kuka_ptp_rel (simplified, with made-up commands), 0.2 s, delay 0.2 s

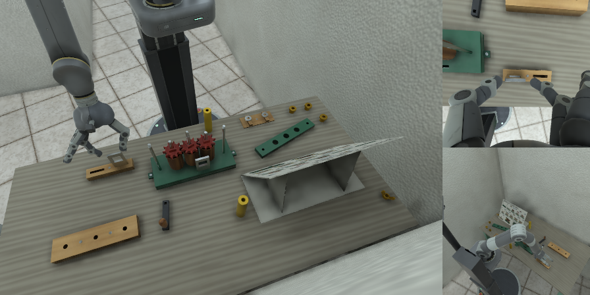R joints 65 43 14 121 39 4 3, 412 -368 132, 30 -8 -95, -17 -99 3, 57, tips 0 -41 176, 30 124 157, 0 40 178, -30 125 157. Torso joints 877. Base. Camera 976 -217 781, -50 25 -83, 45 89 0

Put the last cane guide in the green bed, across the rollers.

PTP_REL {A1 0.76, A2 1.64, A3 0.82, A4 -0.52, A5 -0.01, A6 -1.36, A7 -0.02}
GRIP(55.6)
SET_thumb({thumb_x 0.0, thumb_y 2.4, thumb_z 0.0})
SET_middle({middle_x 0.0, middle_y -1.7, middle_z 0.0})
